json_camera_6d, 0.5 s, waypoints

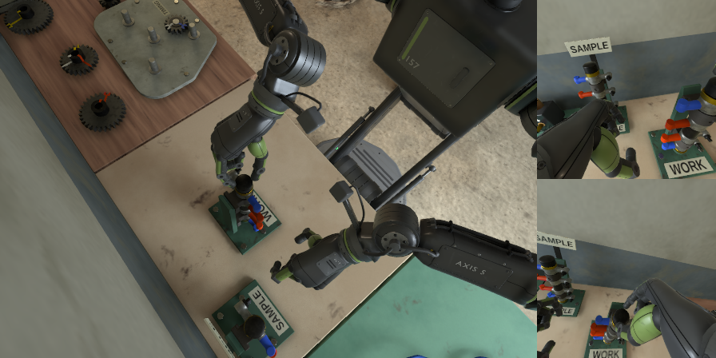R -45 -2 587, 6 65 76, -95 27 -16, 15, tips 15 26 124, 15 68 125, 6 44 72, -10 41 64, -22 40 57. L 35 142 655, -43 1 90, 65 -68 32, 30, tips 16 -16 108, 15 -78 110, 6 -43 74, -10 -40 66, -21 -39 60. Camera 796, 6 -37 -93
{"right": {"position": [-0.045, -0.002, 0.587], "rotation": [0.314, 0.710, -0.630, -0.948, 0.274, -0.163], "gripper": 0.015, "thumb": [0.015, 0.026, 0.124], "index": [0.015, 0.068, 0.125], "middle": [0.006, 0.044, 0.072], "ring": [-0.010, 0.041, 0.064], "little": [-0.022, 0.040, 0.057]}, "left": {"position": [0.035, 0.142, 0.655], "rotation": [-0.623, -0.728, -0.285, 0.653, -0.685, 0.322], "gripper": 0.030, "thumb": [0.016, -0.016, 0.108], "index": [0.015, -0.078, 0.110], "middle": [0.006, -0.043, 0.074], "ring": [-0.010, -0.040, 0.066], "little": [-0.021, -0.039, 0.060]}}

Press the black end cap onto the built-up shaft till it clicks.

{"right": {"position": [-0.023, -0.079, 0.580], "rotation": [0.313, 0.711, -0.629, -0.948, 0.274, -0.162], "gripper": 0.060, "thumb": [0.015, -0.005, 0.125], "index": [0.015, 0.098, 0.126], "middle": [0.006, 0.044, 0.074], "ring": [-0.010, 0.041, 0.065], "little": [-0.022, 0.040, 0.058]}, "left": {"position": [0.035, 0.142, 0.655], "rotation": [-0.623, -0.728, -0.285, 0.652, -0.685, 0.323], "gripper": 0.060, "thumb": [0.015, 0.005, 0.124], "index": [0.015, -0.098, 0.126], "middle": [0.006, -0.043, 0.074], "ring": [-0.010, -0.040, 0.065], "little": [-0.021, -0.039, 0.060]}}
